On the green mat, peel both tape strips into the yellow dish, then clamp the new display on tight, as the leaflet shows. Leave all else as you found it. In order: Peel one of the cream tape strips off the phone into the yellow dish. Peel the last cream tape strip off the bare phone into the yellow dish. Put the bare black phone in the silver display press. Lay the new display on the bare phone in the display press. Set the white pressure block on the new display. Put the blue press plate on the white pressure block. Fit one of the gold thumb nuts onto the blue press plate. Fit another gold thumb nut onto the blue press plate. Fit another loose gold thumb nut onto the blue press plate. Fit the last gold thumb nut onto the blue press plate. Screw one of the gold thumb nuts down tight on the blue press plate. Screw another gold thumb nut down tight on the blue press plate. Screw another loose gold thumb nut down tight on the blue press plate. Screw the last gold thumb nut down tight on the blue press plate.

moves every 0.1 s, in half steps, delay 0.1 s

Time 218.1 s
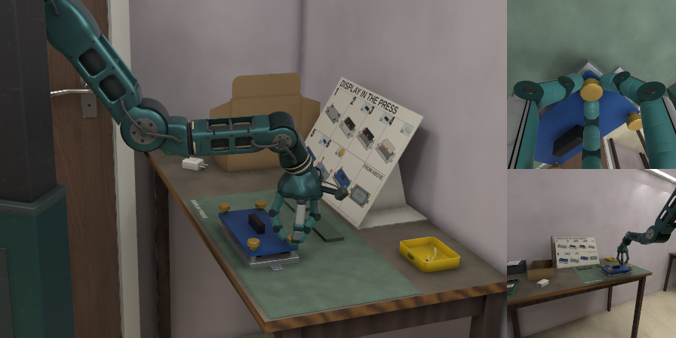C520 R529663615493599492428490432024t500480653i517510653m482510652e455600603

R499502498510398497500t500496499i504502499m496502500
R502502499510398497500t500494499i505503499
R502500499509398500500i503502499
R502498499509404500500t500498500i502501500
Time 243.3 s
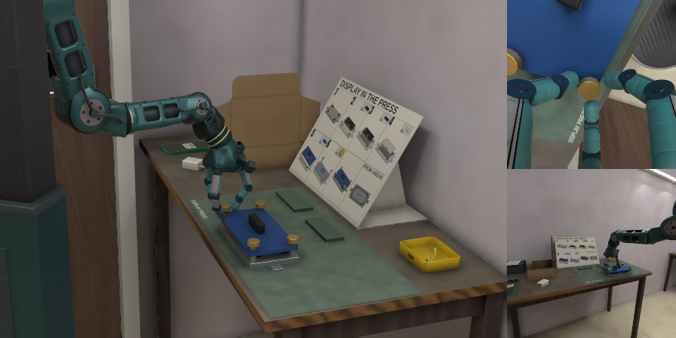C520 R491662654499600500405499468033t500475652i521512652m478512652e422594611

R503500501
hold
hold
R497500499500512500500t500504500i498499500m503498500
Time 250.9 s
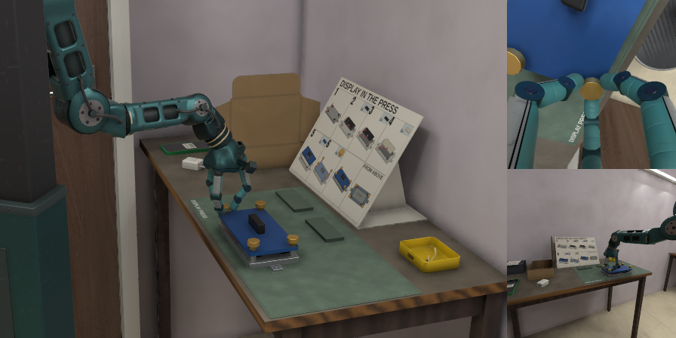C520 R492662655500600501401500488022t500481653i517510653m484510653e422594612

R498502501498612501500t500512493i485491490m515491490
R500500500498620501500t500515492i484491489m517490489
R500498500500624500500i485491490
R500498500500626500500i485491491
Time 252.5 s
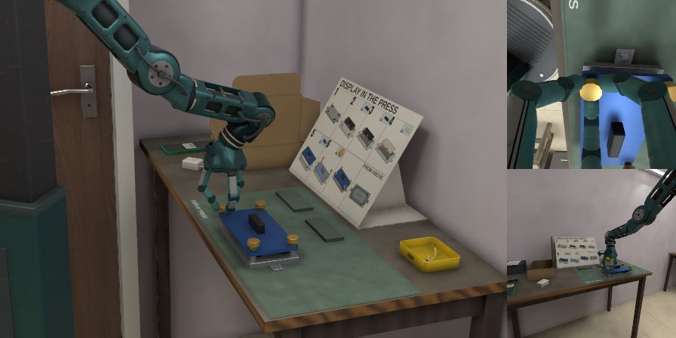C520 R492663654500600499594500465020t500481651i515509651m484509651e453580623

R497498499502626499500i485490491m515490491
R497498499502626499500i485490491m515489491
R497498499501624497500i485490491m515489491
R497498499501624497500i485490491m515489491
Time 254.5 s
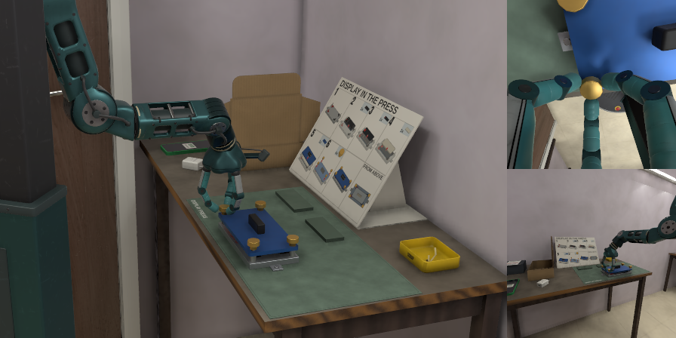C520 R491663654500600500476500403026t500478652i519511652m482510651e427594610

R503500501500376500500
R501500502500374500500t500499500i501501500m498501500
R500500500499376503500i502501501
R500500500498376501500t500498500m497501501
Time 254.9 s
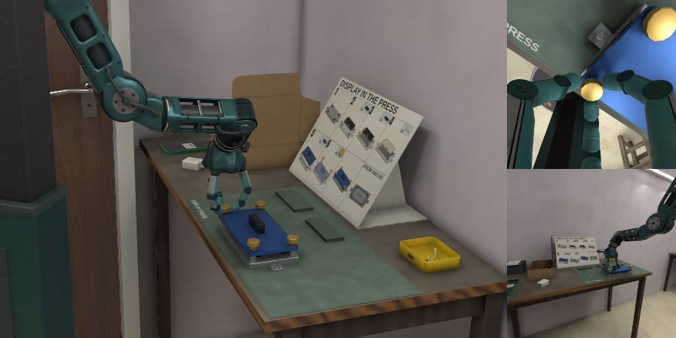C520 R492663655501600500560500420028t500477652i519511651m481511651e441588615

R502498499498376501500i502501501
R500498500498374501500
R500498500498374501500
R497500499497376499500
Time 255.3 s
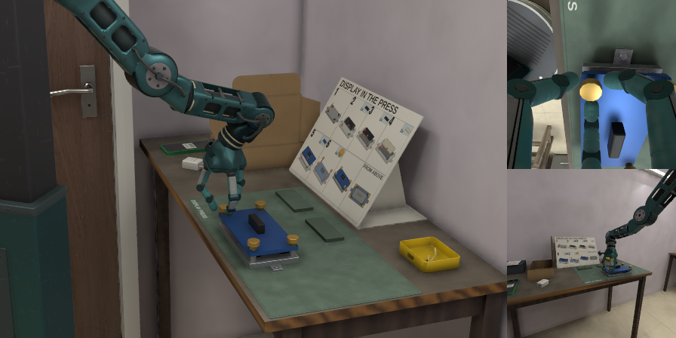C520 R492663655500600501600500497032t500475652i521512652m479512652e455578625

R499498498497376499500
R499500498497376499500
R500500500497376499500
R500500500499374498500
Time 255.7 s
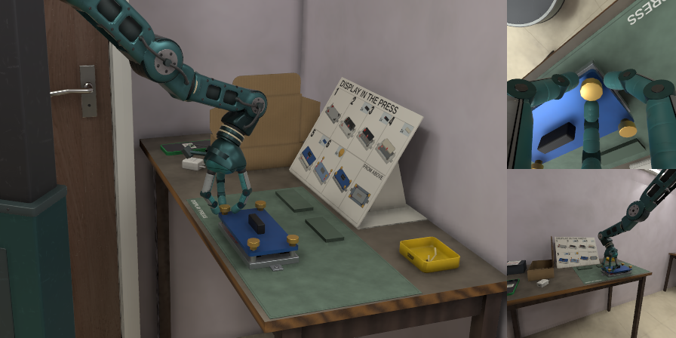C520 R492663655499600501556500583032t500475652i521512652m479512652e454575634

R500500500499374498500
R499500498498374496500
R500500500500376496500
R500500500501376497500
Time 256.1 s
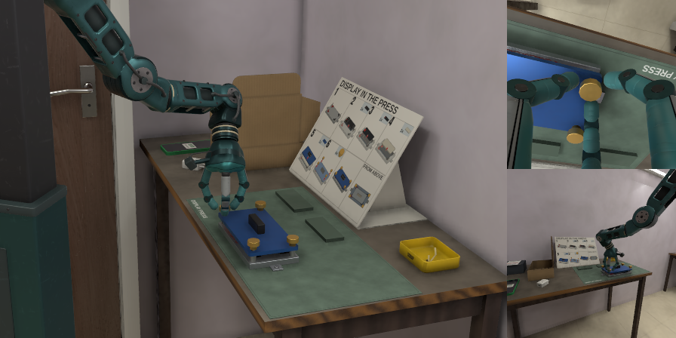C520 R491663655499600500481500598032t500475652i521512652m479512652e444582631

R500500500501374497500
R502500499501374497500
R500500500501374497500
R500500500503378496500
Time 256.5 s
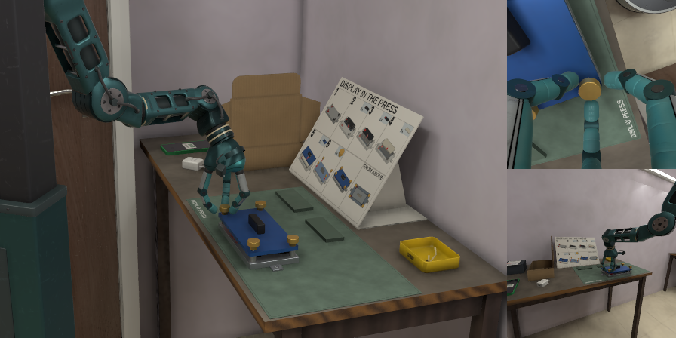C520 R491663655498600500407499536032t500475652i521512652m479512652e427592618

R502500499503390496500
R502498499504402498500
R503498501504424498500
R503500501503458496500
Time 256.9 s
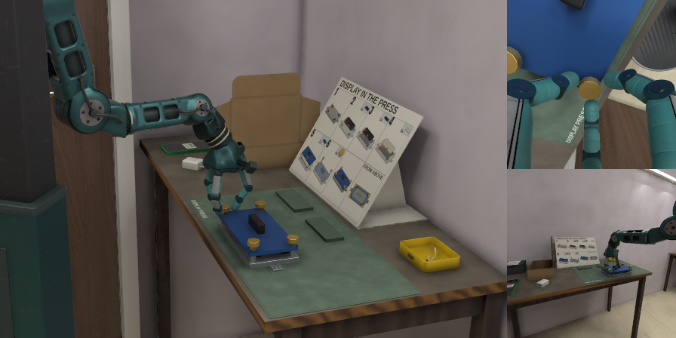C520 R491663654499600500406499467032t500475652i521512652m479512652e422594611

hold
R500500500
hold
R500500500500506500500t500504500i496498500m504498500
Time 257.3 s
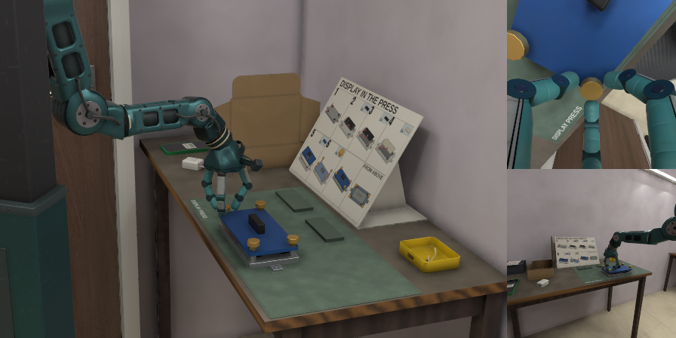C520 R492663655500600500408501461032t500475652i521512652m479512652e422595610

R500500500500516500500t500509500i491495500m509495500
R500500500501536502500t500511501i491495500m509495500
R497500499501564502500t500504499i494497498m506496498
R497502499498586501500t500509494i487492491m514492491
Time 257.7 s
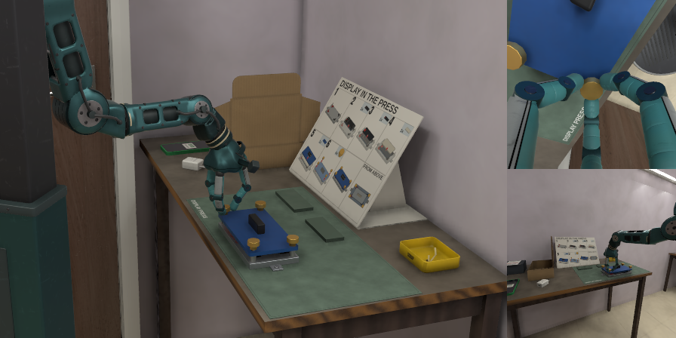C520 R492662654500600501401500487021t500481654i517510653m484509654e422594612

R498504501498604501500t500516489i478488485m522487484
R500502500498618501500t500518490m522487485
R500500500500624500500
R500498500498624501500
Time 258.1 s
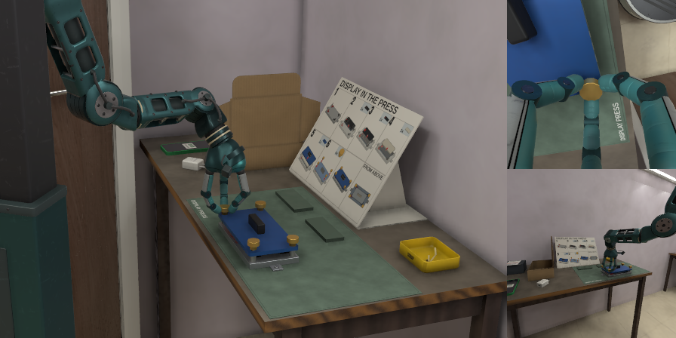C520 R492663655500600501422499563019t500481651i515509651m485509652e430591621

R500498500498624501500
R500498500498624501500
R500498500498624501500
R500498500500624500500
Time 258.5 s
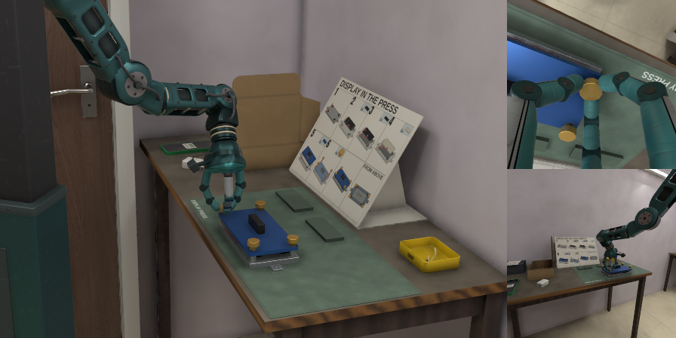C520 R492663655501600500500500600019t500481651i515509651m485509652e444582632

R499498498500624500500
R499498498501624502500
R499498498501624502500
R499498498501624502500
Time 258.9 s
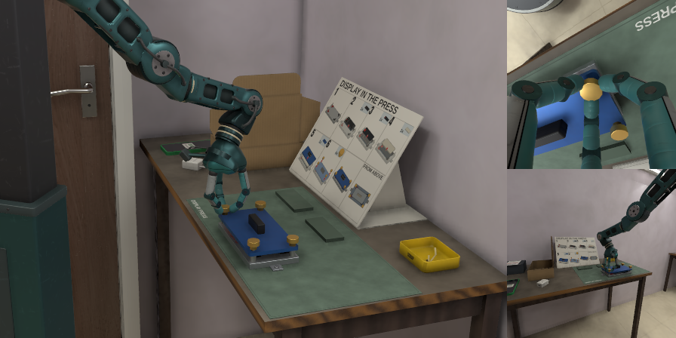C520 R492663655501600500578500562019t500482651i515509651m485509652e457573634

R499498498501624502500
R497498499500624500500
R497498499500624500500
R497500499502624499500
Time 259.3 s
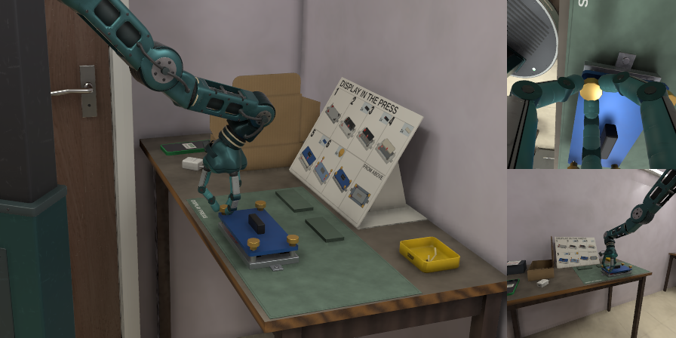C520 R492663654500600499598500478019t500482651i515509651m485509652e455578624

R497500499502624499500
R497498499502624499500
R497498499501624497500
R498500501501626497500
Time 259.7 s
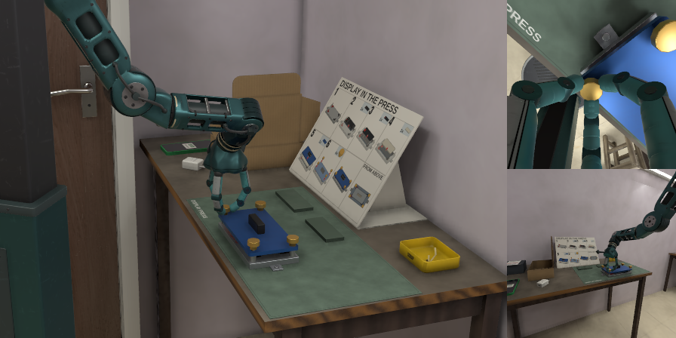C520 R492663654499600499554500416019t500482651i515509651m485509652e445586617

R497500499501626497500
R497498499501624497500
R498498501501614497500i480487487m520487487
R498498501500602496500i480487487m520487487
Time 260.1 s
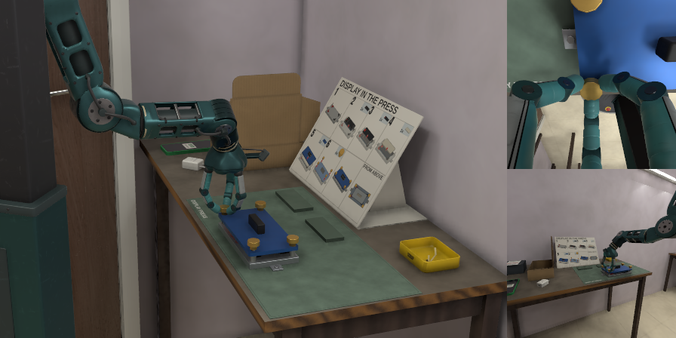C520 R492663654498600500459499409019t500482651i515509651m485509652e427594610

R498498501500586496500i480487487m520487487
R500498500500552496500i480487487m520487486
Ri480487487m520487486
Ri480487487m520487486
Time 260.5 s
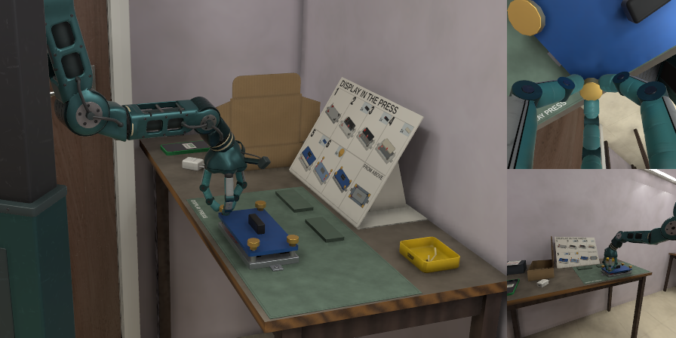C520 R492663654499600501427500432019t500482651i515509651m485509652e423594609

Ri480487487m520487487
Ri480487487m520487487
Ri480486487m520487487
R500496500500502500500i480486487m520487487
Ri480486487m520487487
Ri480486487m520487487
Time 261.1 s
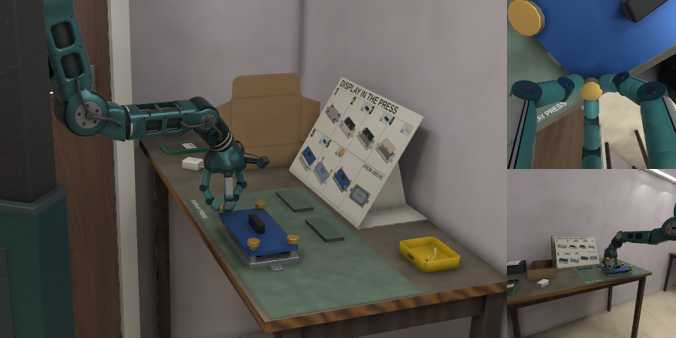C520 R492663654500600500427500432019t500482651i515509651m485509652e423595609

Ri480486487m520486487
Ri480486487m520486486
Rt500516492i481487488m519487488
R500496500500494500500t500508497i491493495m510493495
R500496500500484500500t500499500i500500501m500500501
R500498500500460500500i501500500m499500500
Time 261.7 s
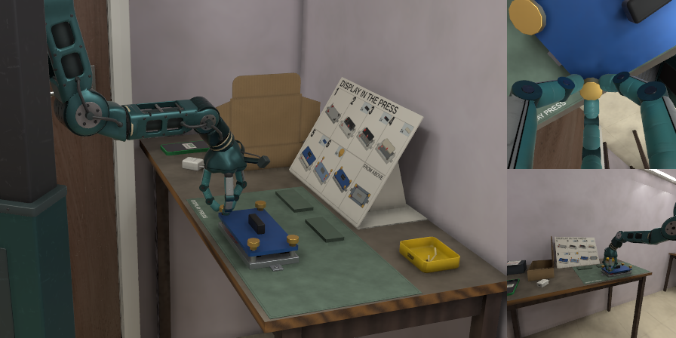C520 R492663654500600500431500428021t500481652i516509652m484509652e423594609

R499498498500430500500t500499499i501501499m499501499
R501500497500410500500t500498500i501501499m499501499
R502500499500400500500t500498499i502501499m498501499
R503500501500398500500t500498500i502501500m498501500
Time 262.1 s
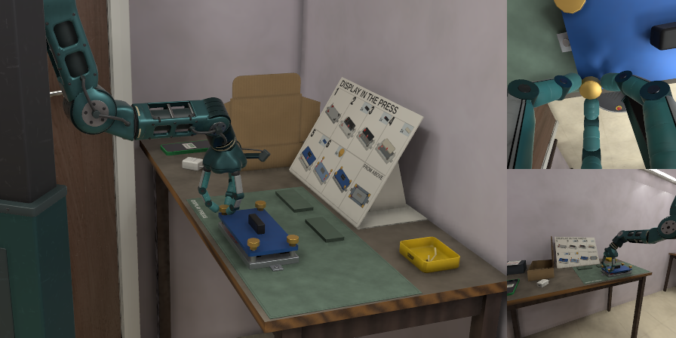C520 R492663654500600500482500402026t500478652i518510652m483510652e429593610

R501500502500398500500i502501500m497502500
R500500500501398502500i502501501m497502501
R500500500501398502500t500499501i502501501
R502498499500420500500
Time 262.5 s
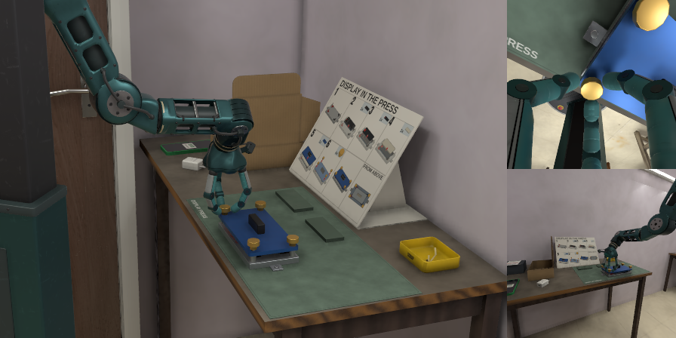C520 R492663654500600500553500415031t500476652i520512652m479512652e442588615

R500500500498460501500t500499500m499501500
Rt500499500i501501500
hold
R500498500500500500500
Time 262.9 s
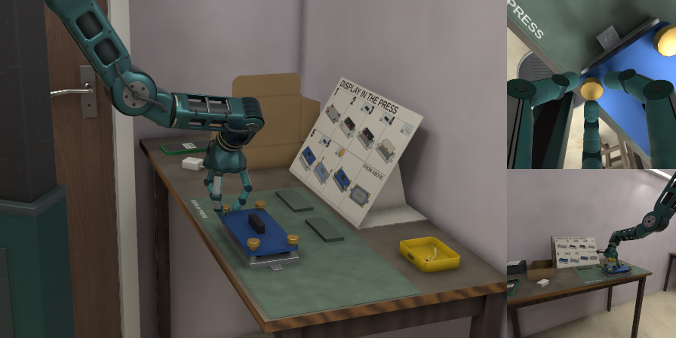C520 R492663654500600500568500426033t500475652i521512652m478512652e446586617

hold
hold
hold
hold
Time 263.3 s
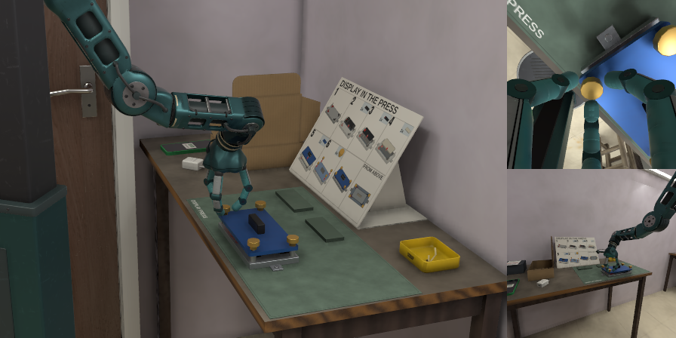C520 R492663654500600500568500426033t500475652i522513652m478513652e446586617

R500502500
hold
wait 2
R500500500500504500500t500505500i495497500m505497500
R500500500500508500500t500510500i490494500m509495500
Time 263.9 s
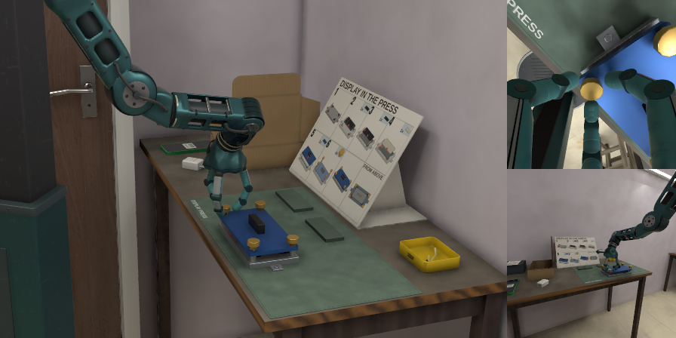C520 R492663654500600500567500426033t500475652i522513652m478512652e446586617

R500500500500514500500t500507500i495497500m505497500
R500500500500522500500t500508497i489494495m510494495
R500500500500546500500t500519489i476486483m524486483
R500500500500570500500t500529480i464479469m536479469
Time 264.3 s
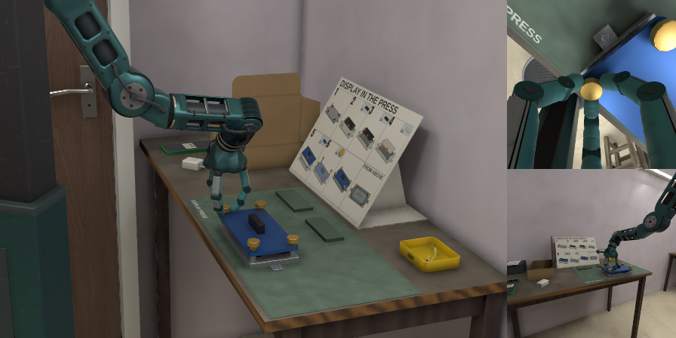C520 R492663654499600500557500418021t500481652i516509653m484509652e443588615

R500500500500584500500t500530480i464479468m536479469
R500498500501588497500i465480470
R499498498501588497500
R499496498502582499500t500528482
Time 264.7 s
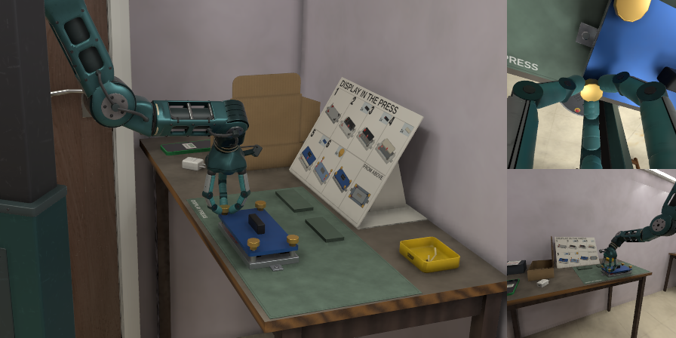C520 R492663655500600500501500400018t500483651i515509651m485509651e432592611

R500496500500554500500
hold
hold
hold
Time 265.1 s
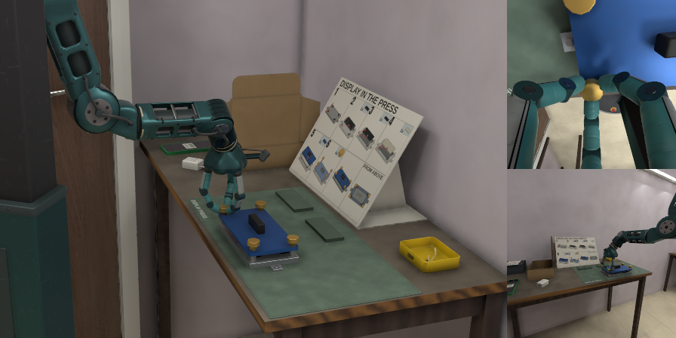C520 R492663655499600500471500404018t500483651i515509651m485509651e428593610

hold
hold
R499494498
hold
hold
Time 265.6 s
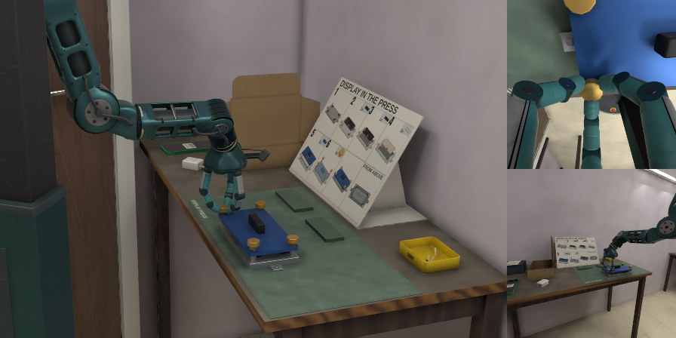C520 R492663655500600500472500404018t500483651i515509651m485509651e428593610

Rt500522487i472484479m528484479
R499492498t500508497i489494495m511494495
Rt500499500i500500501m500500501
R499488498t500499500i501500500m499500500
R499474498t500499499i501501499m499501499
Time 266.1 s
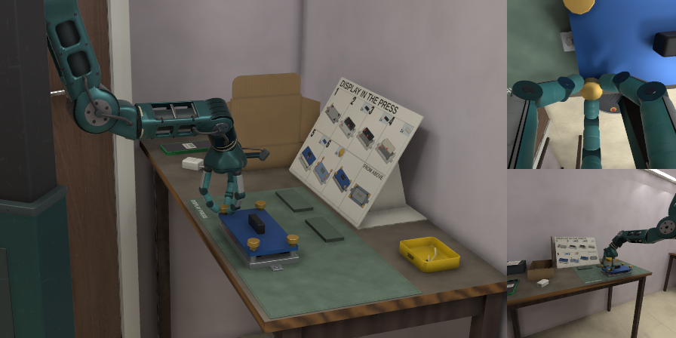C520 R492663654500600500471500404022t500481652i516509653m483510653e428593610

R499460498500498500500t500499499i501501499m499501499
R507454496501472497500t500496500i505503500m496502500
R519456492499444494500t500495501i505503501m495503501
R535466489498422492500t500495501i505503501
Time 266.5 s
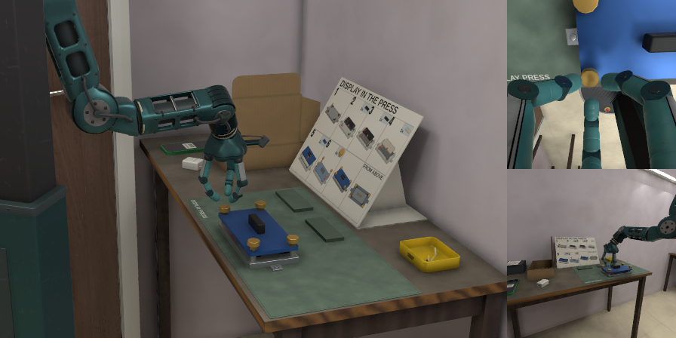C520 R494653654503600500490501401030t500477651i520512652m480512652e430593610

R543480484496410493500
R551492480494406494500m498501500
R550498478494404494500
R546500476494404497500t500499500
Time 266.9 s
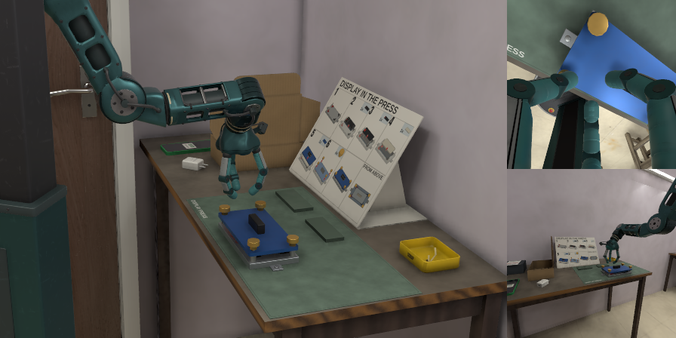C520 R503651650508600501554496416036t500474652i523513652m477513652e446586614

R542502476494402497500
R537502476492402497500
R532502474491404496500
R529500473491404496500
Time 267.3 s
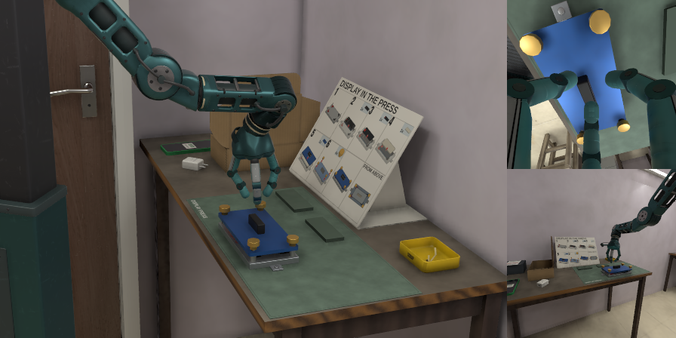C520 R511651645509600502592492463036t500473652i523513653m477513652e459578617

R524500472490404498500
R519498472490402498500
R515498472490402498500
R511496469492402497500
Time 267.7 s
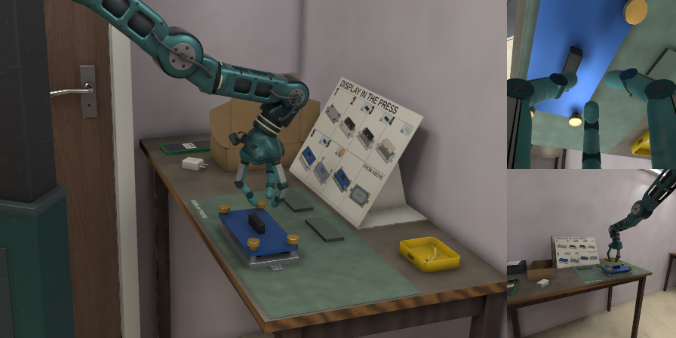C520 R516651638509600502591490540036t500473652i523513653m477513652e469567623

R508496469492404497500
R505496466491404496500
R503494467491404496500
R497494465490402498500
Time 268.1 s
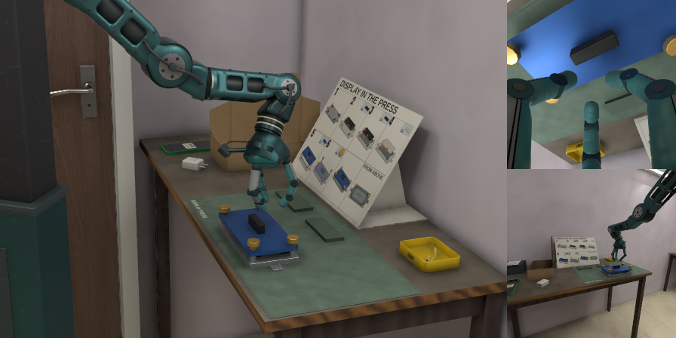C520 R517650632509600504552492585037t500473652i523513653m477513652e463573622

R494492463490402498500
R490490460492402497500
R488488456492404497500
R483488455493404499500
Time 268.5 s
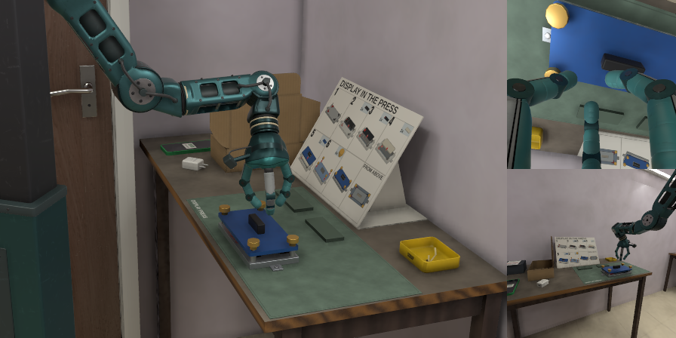C520 R516648623507600503475498597037t500473652i523513653m477513652e445587615

R480488454492402502500
R477492453492402502500
R476496454494404501500
R475508457495406503500
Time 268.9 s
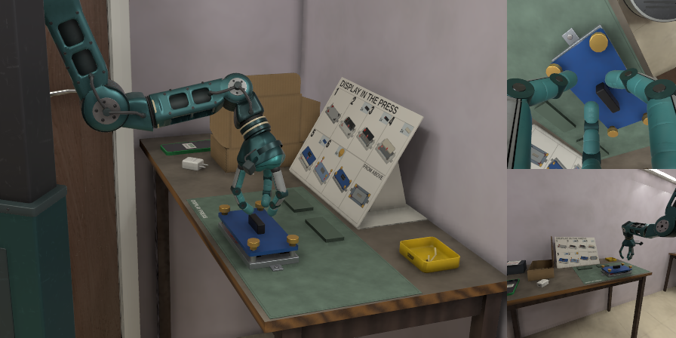C520 R511646613503600502418501558037t500473652i523513653m477513652e431593606

R478518462495412503500
R487524475496436502500
R493524488496462502500
R498516496499482503500
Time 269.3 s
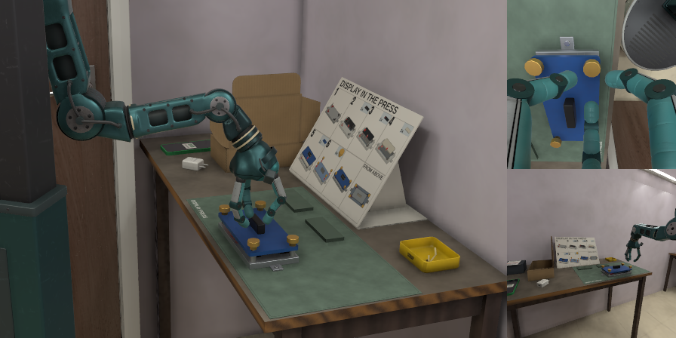C520 R508650607501600500401501514037t500473652i523513653m477513652e425595603

hold
R500500500500500500500
hold
R498500501
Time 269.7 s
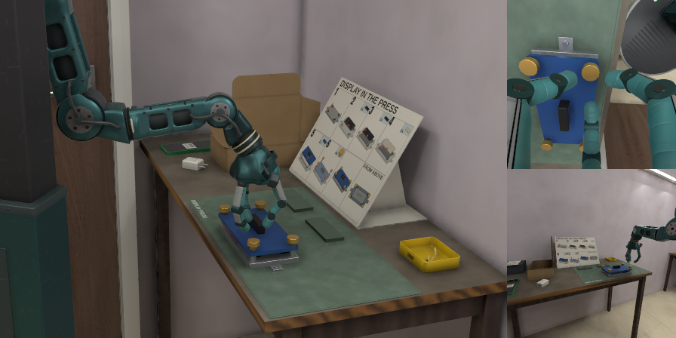C520 R508651607500600500401500511037t500473652i523513653m477513652e425595603

R500502500
R503518501500500504500
R504534500501500506500
R503538501501500506500
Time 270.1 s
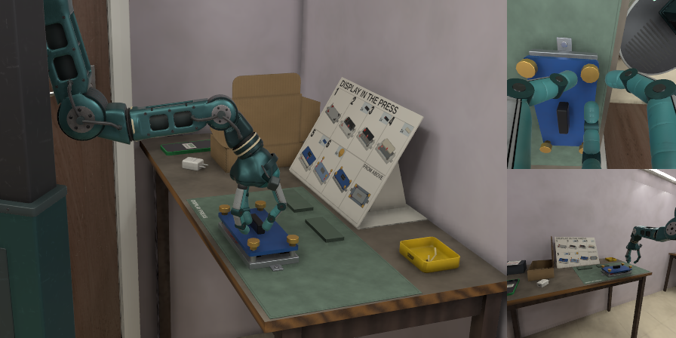C520 R508655607498600501401498511037t500473652i523513653m477513652e426594603

R502532499
R500528500
R497524499
R498514501
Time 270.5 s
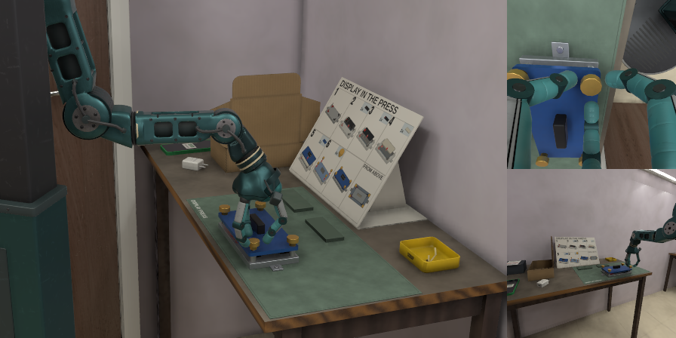C520 R508661607496600501401496511037t500473652i523513653m477513652e428594603

hold
hold
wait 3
R500502500
hold
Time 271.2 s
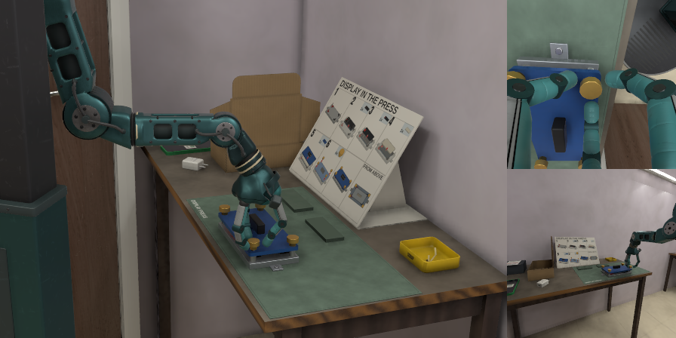C520 R508661607496600501401496511037t500473652i523513653m477513652e428594603

hold
hold
R500502500500510500500t500505500i495497500m504497500
R500502500500526500500t500510500i490494500m509495500
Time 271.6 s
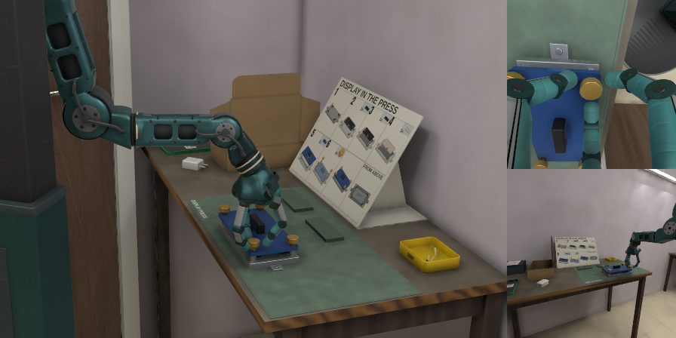C520 R508662607496600501401496512036t500473652i523513653m477513652e428594603

R500502500500556500500t500511500i489494500m510494500
R500500500500582500500t500501500i497498499m503499499
R498500501500600500500t500505497i492495495m507496496
R500502500500614500500t500512494i485491490m515492491
